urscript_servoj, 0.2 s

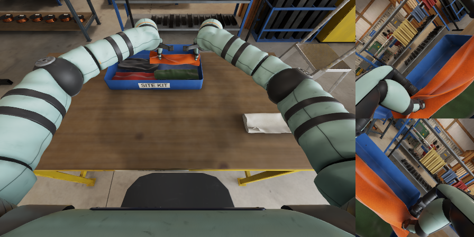R joints 75 27 -56 59 57 -69 69, 697 -86 145, 16 3 -99, 99 3 16, 4, tips 13 24 105, 18 39 104, 4 43 105. L joints 81 29 -68 59 63 -65 73, 697 83 145, 15 -2 -99, -99 2 -15, 3, tips 10 -29 105, 14 -43 105, 4 -45 104. Torso joints 299. Base. Head 0 55. Camera 102 0 552, 51 0 -86, 0 -100 0
servoj([1.3135, 0.4709, -0.9796, 1.0328, 0.9982, -1.2061, 1.1967]) # right
rq_move(241) # right
set_thumb([0.013, 0.024, 0.105]) # right
set_index([0.018, 0.039, 0.104]) # right
set_middle([0.004, 0.043, 0.105]) # right
servoj([1.4051, 0.5085, -1.1805, 1.0266, 1.0980, -1.1323, 1.2760]) # left
rq_move(246) # left
set_thumb([0.010, -0.029, 0.105]) # left
set_index([0.014, -0.043, 0.105]) # left
set_middle([0.004, -0.045, 0.104]) # left
set_torso([0.299])
set_base([0.000, 0.000, 0.0000])
set_head([0.0000, 0.9593])

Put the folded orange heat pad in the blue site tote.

servoj([1.3309, 0.4906, -0.9647, 1.0695, 1.0181, -1.2484, 1.2093]) # right
rq_move(254) # right
set_thumb([0.014, 0.043, 0.099]) # right
set_index([0.016, 0.028, 0.099]) # right
set_middle([0.003, 0.039, 0.102]) # right
servoj([1.4272, 0.5327, -1.1693, 1.0649, 1.1194, -1.1694, 1.2904]) # left
rq_move(255) # left
set_thumb([0.015, -0.049, 0.097]) # left
set_index([0.017, -0.030, 0.100]) # left
set_middle([0.004, -0.043, 0.102]) # left
set_torso([0.288])
